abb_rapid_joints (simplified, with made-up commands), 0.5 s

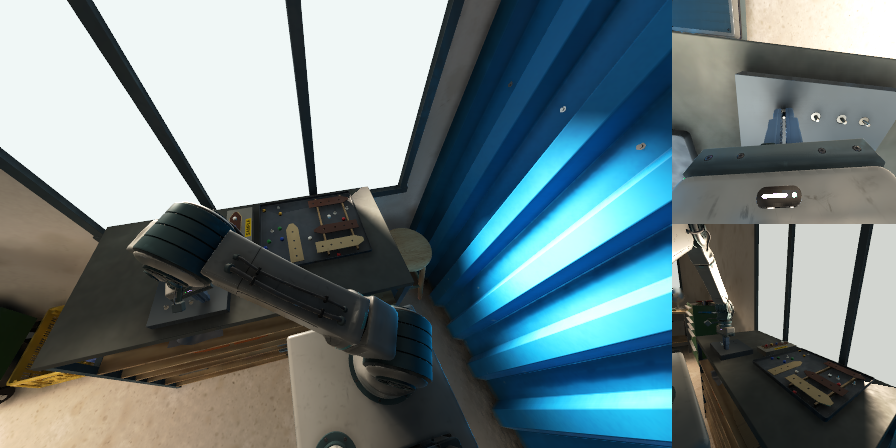R joints -62 53 -8 87 10 40 39, 380 484 45, 0 0 -100, -18 98 0, 5. Torso joints 542. Base. Camera -2 132 769, 62 -15 -77, -24 -97 0
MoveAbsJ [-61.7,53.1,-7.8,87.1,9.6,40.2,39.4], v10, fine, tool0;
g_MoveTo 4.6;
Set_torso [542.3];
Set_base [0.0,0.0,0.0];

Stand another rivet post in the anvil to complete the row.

MoveAbsJ [-61.8,53.2,-7.8,87.1,9.6,40.0,39.4], v10, fine, tool0;
g_MoveTo 14.6;
